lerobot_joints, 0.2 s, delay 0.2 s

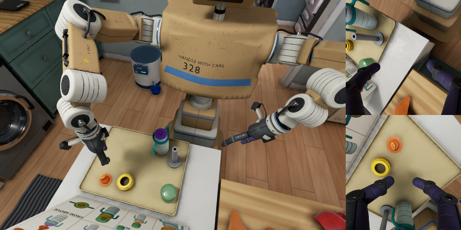R joints 123 19 -133 73 -68 38 -77, 483 -284 151, -1 1 -100, -80 -60 1, 30, tips 0 -24 145, 0 23 146. L joints 124 42 -111 121 -50 24 119, 348 140 177, 0 -46 -89, -51 77 -39, 79, tips 0 48 146, 0 -48 147. Torso joints 444. Base. Camera 686 -4 722, -59 -13 -80, -24 97 1
{"right_j1.pos": 123.5, "right_j2.pos": 19.1, "right_j3.pos": -133.2, "right_j4.pos": 73.2, "right_j5.pos": -68.0, "right_j6.pos": 37.8, "right_j7.pos": -77.0, "right_grip.pos": 24, "right_thumb_x.pos": 0.0, "right_thumb_y.pos": -23.5, "right_thumb_z.pos": 145.1, "right_index_x.pos": 0.0, "right_index_y.pos": 23.3, "right_index_z.pos": 145.6, "left_j1.pos": 123.9, "left_j2.pos": 42.3, "left_j3.pos": -110.7, "left_j4.pos": 121.4, "left_j5.pos": -50.0, "left_j6.pos": 23.9, "left_j7.pos": 118.5, "left_grip.pos": 63, "left_thumb_x.pos": 0.0, "left_thumb_y.pos": 48.1, "left_thumb_z.pos": 145.7, "left_index_x.pos": 0.0, "left_index_y.pos": -47.7, "left_index_z.pos": 146.7, "t1.pos": 444.2, "forward.pos": 0.0, "left.pos": 0.0, "turn_left.pos": 0.0}

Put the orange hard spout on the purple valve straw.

{"right_j1.pos": 109.7, "right_j2.pos": 11.7, "right_j3.pos": -138.2, "right_j4.pos": 47.7, "right_j5.pos": -66.1, "right_j6.pos": 42.0, "right_j7.pos": -103.2, "right_grip.pos": 19, "right_thumb_x.pos": 0.0, "right_thumb_y.pos": -20.8, "right_thumb_z.pos": 145.3, "right_index_x.pos": 0.0, "right_index_y.pos": 21.1, "right_index_z.pos": 146.3, "left_j1.pos": 109.6, "left_j2.pos": 52.1, "left_j3.pos": -110.6, "left_j4.pos": 127.7, "left_j5.pos": -34.9, "left_j6.pos": 12.8, "left_j7.pos": 124.7, "left_grip.pos": 63, "left_thumb_x.pos": 0.0, "left_thumb_y.pos": 48.2, "left_thumb_z.pos": 145.7, "left_index_x.pos": 0.0, "left_index_y.pos": -47.5, "left_index_z.pos": 146.6, "t1.pos": 444.5, "forward.pos": 0.0, "left.pos": 0.1, "turn_left.pos": 0.0}
